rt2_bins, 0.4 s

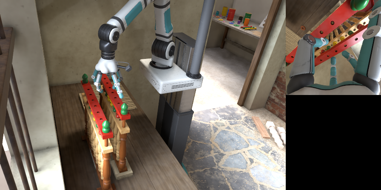R 477 260 461, 5 1 -100, 100 -1 5, 55, tips 0 -35 145, 113 -37 129, 21 28 145, -21 29 145, -111 -36 131. Base. Camera 713 1169 1004, -36 -77 -52, -92 38 7

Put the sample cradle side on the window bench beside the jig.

0 52 129 141 128 132 126 158 128 127 129 128 128 128 129 130 128 127 129 128 127 128 128 128 128 128
